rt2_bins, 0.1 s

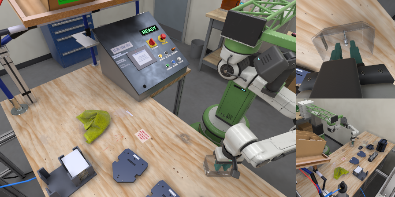R 657 211 973, 0 0 -100, -73 68 0, 24. Camera 1117 239 1701, -50 -52 -70, -73 69 1

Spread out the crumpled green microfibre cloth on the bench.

0 128 127 145 128 128 129 191
